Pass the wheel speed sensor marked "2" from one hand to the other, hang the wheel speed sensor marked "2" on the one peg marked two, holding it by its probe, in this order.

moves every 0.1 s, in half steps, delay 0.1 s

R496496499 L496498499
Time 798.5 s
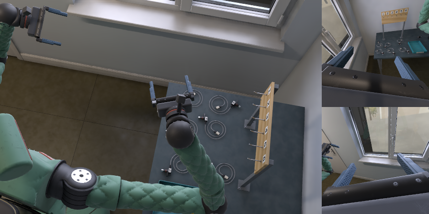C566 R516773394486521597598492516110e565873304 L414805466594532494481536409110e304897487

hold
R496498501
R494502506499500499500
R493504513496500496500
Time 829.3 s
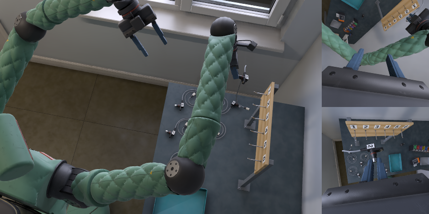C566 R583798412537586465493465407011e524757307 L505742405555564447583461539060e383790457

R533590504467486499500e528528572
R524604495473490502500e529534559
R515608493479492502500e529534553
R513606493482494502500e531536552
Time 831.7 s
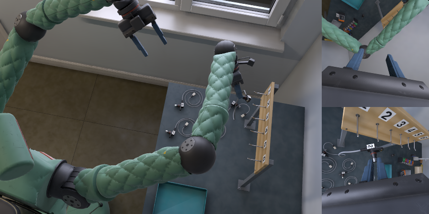C566 R597843411537575444509438422011e536770324 L505742405555564447583461539060e383789457

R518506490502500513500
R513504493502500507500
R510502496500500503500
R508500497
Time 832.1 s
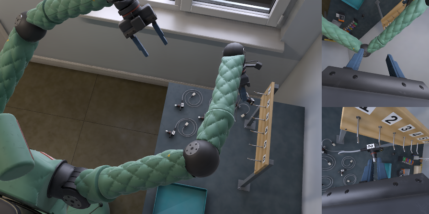C566 R601846409531577445513439422011e538773323 L505742405555564447583461539060e383789457

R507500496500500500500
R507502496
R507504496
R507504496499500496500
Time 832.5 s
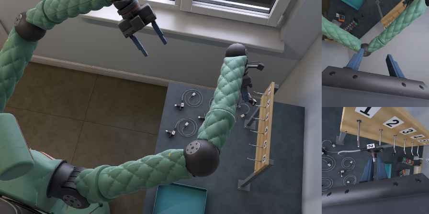C566 R603847409531577445513439422011e539774324 L505742405555564447583461539060e383789457

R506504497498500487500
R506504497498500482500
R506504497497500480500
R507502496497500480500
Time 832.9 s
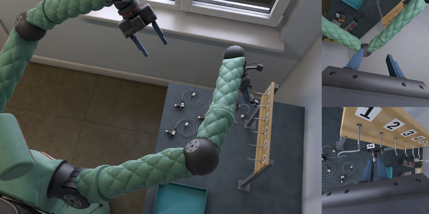C566 R606849409539573443506437423011e538772325 L505742405555564447583461539060e383789457

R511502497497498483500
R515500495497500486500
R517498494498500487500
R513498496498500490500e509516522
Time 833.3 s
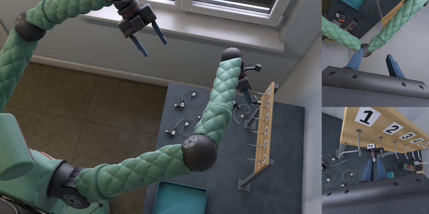C566 R609850408546567442500435424011e537771327 L505742405555564447583461539060e383789457

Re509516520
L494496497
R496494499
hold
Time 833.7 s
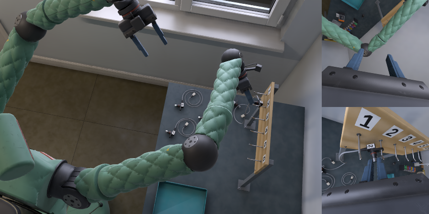C566 R610850408548565441498434425011e537772328 L505742405555564447583461539060e383789457

R497496497500500500510
R497496497500500500507
hold
hold
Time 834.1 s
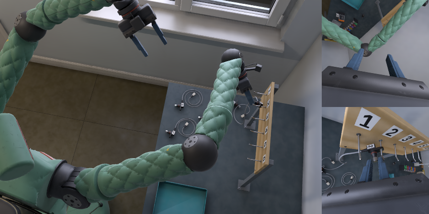C566 R610850408548565442498434425018e537772328 L505742405555564447583461539060e383789457

hold
R493492502
R489486506
R480478514
